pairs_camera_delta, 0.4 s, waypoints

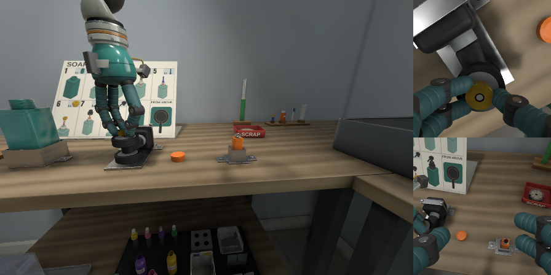R 34 -211 181, -22 42 88, 96 -8 28, 60, tips 0 -39 145, 12 38 146, -12 39 146. L -169 -18 303, 0 95 30, 88 14 -44, 16, tips 0 17 145, 12 -17 146, -12 -16 146. Base. Head 24 17. Camera 147, 0 -96 -29

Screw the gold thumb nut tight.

R: position x=+0 y=+0 z=+0 grip=+1 thumb thumb_x=+0 thumb_y=-1 thumb_z=+0 index index_x=+0 index_y=+1 index_z=+0 middle middle_x=+0 middle_y=+0 middle_z=+0 | L: position x=-1 y=+0 z=+0 rotation rx=-0.1 ry=+47.7 rz=+15.2 grip=-15 thumb thumb_x=+0 thumb_y=-16 thumb_z=-7 index index_x=+0 index_y=+12 index_z=-4 middle middle_x=+0 middle_y=+12 middle_z=-4 | base forward=+0 left=+0 turn_left=+0.0
